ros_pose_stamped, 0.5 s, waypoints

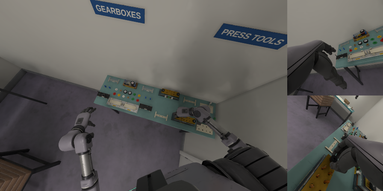R 240 -345 87, -2 0 -100, 47 88 -1, 20, tips 14 30 124, 22 65 125, 5 65 124, -11 41 60, -27 38 55. L 436 276 231, 21 -9 -97, -94 24 -23, 96, tips 15 12 123, 26 -105 124, 5 -106 125, -16 -106 122, -40 -102 103. Base. Camera 212 -19 933, 34 -13 -93, -35 -94 0
right_pose: {position: {x: 0.2401, y: -0.3447, z: 0.0871}, orientation: {x: -0.242, y: -0.970, z: 0.003, w: 0.007}}
right_gripper: {position: 0.0200}
right_thumb: {thumb_x: 0.0143, thumb_y: 0.0300, thumb_z: 0.1236}
right_index: {index_x: 0.0221, index_y: 0.0652, index_z: 0.1252}
right_middle: {middle_x: 0.0050, middle_y: 0.0647, middle_z: 0.1241}
right_ring: {ring_x: -0.0115, ring_y: 0.0406, ring_z: 0.0598}
right_little: {little_x: -0.0272, little_y: 0.0377, little_z: 0.0546}
left_pose: {position: {x: 0.4356, y: 0.2760, z: 0.2313}, orientation: {x: -0.608, y: 0.786, z: -0.101, w: 0.055}}
left_gripper: {position: 0.0960}
left_thumb: {thumb_x: 0.0150, thumb_y: 0.0120, thumb_z: 0.1231}
left_index: {index_x: 0.0259, index_y: -0.1054, index_z: 0.1244}
left_middle: {middle_x: 0.0050, middle_y: -0.1062, middle_z: 0.1253}
left_ring: {ring_x: -0.0161, ring_y: -0.1064, ring_z: 0.1217}
left_little: {little_x: -0.0397, little_y: -0.1020, little_z: 0.1032}
base: {forward: 0.0000, left: 0.0000, turn_left: 0.000}

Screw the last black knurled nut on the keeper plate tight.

right_pose: {position: {x: 0.2408, y: -0.3428, z: 0.0871}, orientation: {x: -0.719, y: -0.695, z: -0.001, w: 0.003}}
right_gripper: {position: 0.0063}
right_thumb: {thumb_x: 0.0171, thumb_y: 0.0442, thumb_z: 0.1193}
right_index: {index_x: 0.0211, index_y: 0.0553, index_z: 0.1225}
right_middle: {middle_x: 0.0050, middle_y: 0.0572, middle_z: 0.1212}
right_ring: {ring_x: -0.0115, ring_y: 0.0418, ring_z: 0.0562}
right_little: {little_x: -0.0273, little_y: 0.0395, little_z: 0.0510}
left_pose: {position: {x: 0.4352, y: 0.2758, z: 0.2313}, orientation: {x: -0.612, y: 0.783, z: -0.094, w: 0.055}}
left_thumb: {thumb_x: 0.0150, thumb_y: 0.0119, thumb_z: 0.1231}
base: {forward: 0.0001, left: 0.0000, turn_left: 0.000}
